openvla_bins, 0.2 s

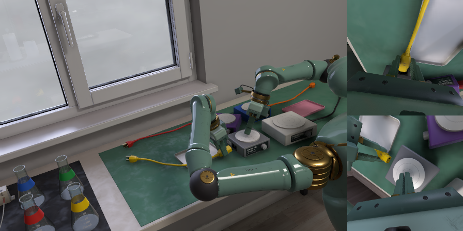R 281 58 1193, -24 91 33, 36 -23 90, 3. L 180 129 1172, 39 77 50, -39 -35 85, 27. Camera 1544, -13 -89 -44

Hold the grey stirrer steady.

132 126 130 112 129 132 15 128 127 129 122 123 141 0
